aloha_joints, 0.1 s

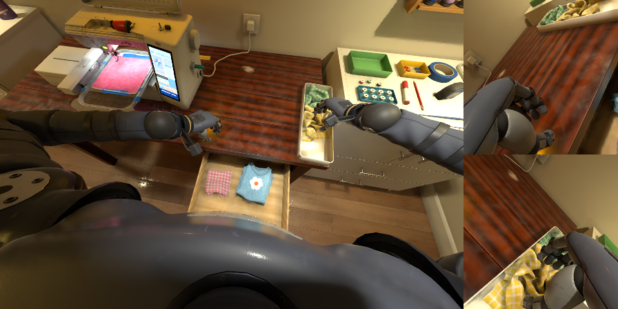R joints 69 67 -88 116 38 -44 53, 537 -249 311, 15 3 -99, 95 28 15, 57, tips 15 12 125, 21 83 126, 4 84 126, -13 83 122, -28 84 109. L joints 54 65 -84 137 24 -51 54, 403 139 299, 12 -9 -99, -82 56 -15, 24, tips 15 -27 125, 21 -67 126, 4 -66 126, -12 -66 122, -28 -69 109. Torso joints 659. Base. Camera 109 11 802, 41 8 -91, 19 -98 0
[0.940, 1.134, -1.466, 2.398, 0.426, -0.882, 0.947, 0.25, 0.015, -0.027, 0.125, 0.021, -0.067, 0.126, 0.004, -0.066, 0.126, -0.012, -0.066, 0.122, -0.028, -0.069, 0.109, 1.200, 1.164, -1.544, 2.026, 0.662, -0.772, 0.927, 0.59, 0.015, 0.012, 0.125, 0.021, 0.083, 0.126, 0.004, 0.084, 0.126, -0.013, 0.083, 0.122, -0.028, 0.084, 0.109, 0.659, 0.000, 0.000, 0.000]

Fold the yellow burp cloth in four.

[0.940, 1.134, -1.466, 2.398, 0.426, -0.882, 0.947, 0.25, 0.015, -0.027, 0.125, 0.021, -0.067, 0.126, 0.004, -0.067, 0.125, -0.012, -0.067, 0.122, -0.028, -0.069, 0.110, 1.224, 1.172, -1.579, 1.983, 0.779, -0.682, 0.749, 0.43, 0.016, 0.026, 0.123, 0.021, 0.073, 0.125, 0.004, 0.077, 0.125, -0.013, 0.082, 0.122, -0.028, 0.083, 0.109, 0.659, 0.000, 0.000, 0.000]
